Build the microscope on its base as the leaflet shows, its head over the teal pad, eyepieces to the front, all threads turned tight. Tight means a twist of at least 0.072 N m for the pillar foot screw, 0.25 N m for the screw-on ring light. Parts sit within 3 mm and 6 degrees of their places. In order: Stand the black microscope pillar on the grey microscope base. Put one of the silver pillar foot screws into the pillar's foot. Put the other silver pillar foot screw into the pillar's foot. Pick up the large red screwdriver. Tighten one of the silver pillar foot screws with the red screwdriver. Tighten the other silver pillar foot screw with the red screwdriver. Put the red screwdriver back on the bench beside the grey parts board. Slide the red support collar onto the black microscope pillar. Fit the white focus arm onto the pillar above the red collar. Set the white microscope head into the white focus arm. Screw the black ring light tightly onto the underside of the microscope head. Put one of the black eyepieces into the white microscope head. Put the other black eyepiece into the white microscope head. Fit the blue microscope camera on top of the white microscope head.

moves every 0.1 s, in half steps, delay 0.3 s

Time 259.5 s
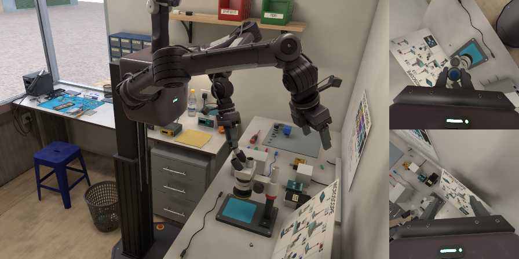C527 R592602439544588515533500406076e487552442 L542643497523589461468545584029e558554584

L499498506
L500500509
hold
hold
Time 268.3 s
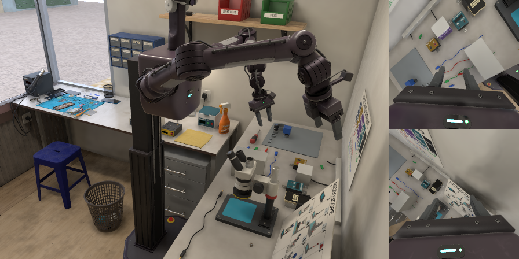C527 R606602453544588515532500405076e500552457 L592659582531595493415524452046e569572656

L533530568494448499500
L534530571492448498500
L533530572493446496500
L532530574493446496500
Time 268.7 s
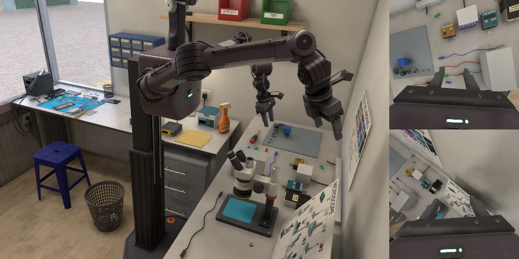C527 R606602453544589515532500405076e500552457 L601666597532595501442520421046e564579664

L534530575493448496500
L532532579495448497500
L531532580496448496500
L532532583494448495500
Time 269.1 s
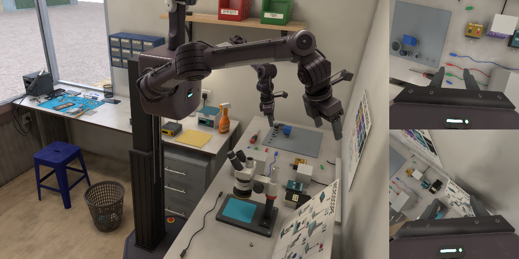C527 R606602453544589515532500405076e500552457 L609673613531595508480515403046e558584671

L532534588496446496500
L533534590496446496500
L534536593496448496500
L532538597496448496500
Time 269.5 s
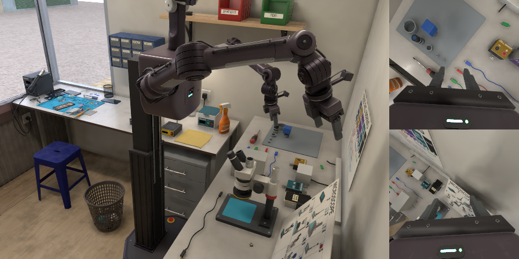C527 R606602453544589515532500405076e500552457 L618682634528594518526510404046e554589675

L534540597496448496500
L533542599496448496500
L531546598496446494500
L530548589497450492500
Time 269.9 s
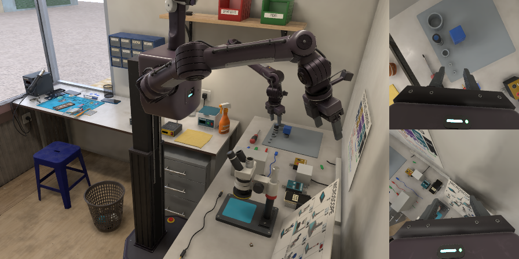C527 R606602453544589515532500405076e500552457 L625690653523594523558506419046e554590675

L522542564499460493500
L512534539500470496500
L503518517501484498500
L500504504501494498500
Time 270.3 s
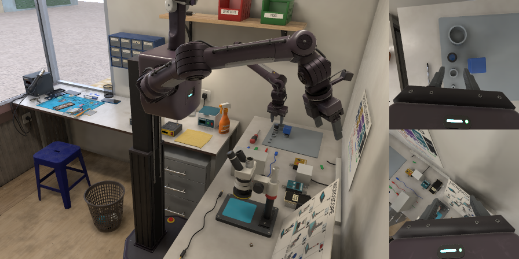C527 R606602453544589515532500405076e500552457 L633701674516594529585501447046e560593670

L497498501
hold
hold
hold
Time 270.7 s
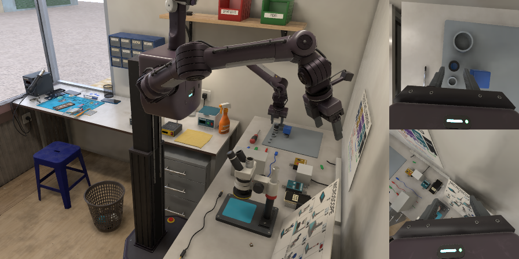C527 R606602453544589515532500405076e500552457 L634705677515594530590500457046e564595666

hold
hold
L497496496
L496496496
hold
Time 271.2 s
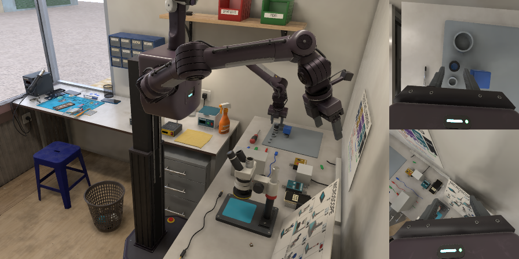C527 R606602453544589515532500405076e500552457 L634705678515594530590500457046e564596666

hold
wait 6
L501510507
L504526513
L503532513
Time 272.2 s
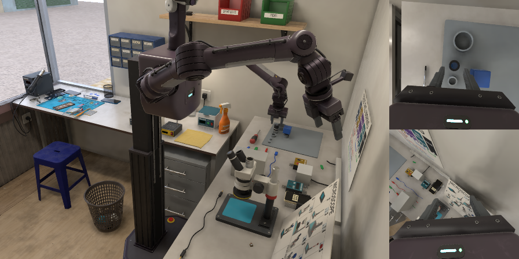C527 R606602453544589515532500405076e500552457 L634705677515594530590500457046e564595666

L501530512
L500522509
L500514504
L499506502
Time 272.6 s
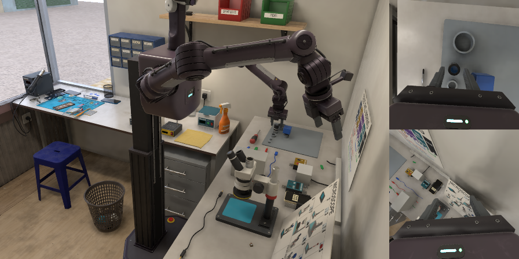C527 R606602453544589515532500405076e500552457 L635711680515594530590500457046e566599662

hold
hold
L498496499501500498460
L498496499501500498460
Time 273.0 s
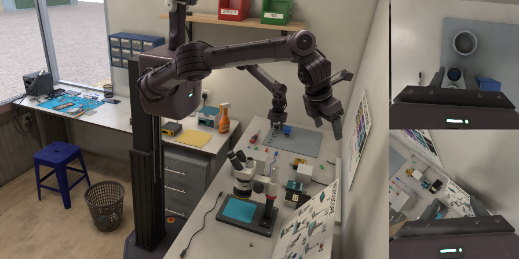C527 R606602453544589515532500405076e500552457 L636715681515594530590500457046e567601661

L496496498500500500460
hold
L496498498500500500462
hold
hold
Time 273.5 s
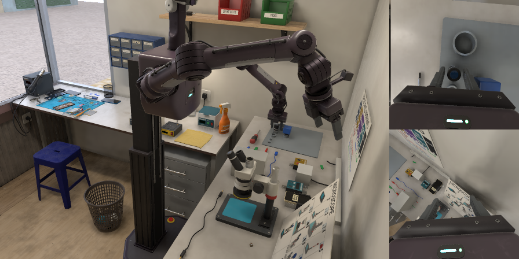C527 R606602453544589515532500405076e500552457 L636714681515594531590500457031e567601661

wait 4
L496480498
L494462495500504500500e487488518
L486454475500522504500e477484529
L476456450501540507500e471476532
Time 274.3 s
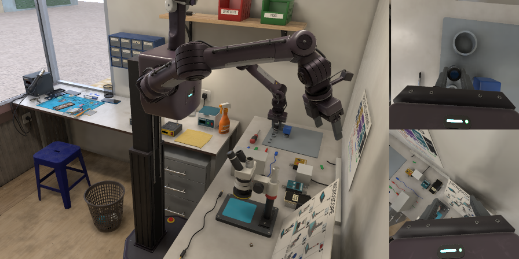C527 R606602453544589515532500405076e500552457 L636714681515594531590500457029e567601661

L468458430501550507500
L463460417501552507500
L461460409504552506500
L459462408504552506500
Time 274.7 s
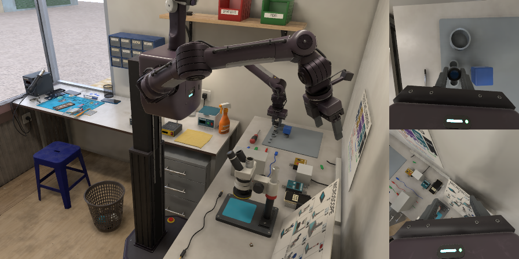C527 R606602453544589515532500405076e500552457 L633706675517594528582502443029e561596668

L460464406504552506500
L461466407504552504500
L461466409506552505500
L462466410506552505500
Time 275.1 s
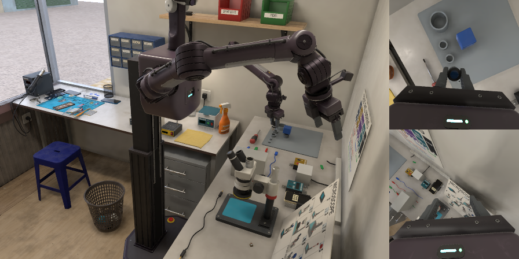C527 R606602453544589515532500405076e500552457 L625698656523595522552507415029e554593675

L462468410506552505500
L461468411505552503500e521486484
L462468414505552503500e522486482
L464468415507552504500
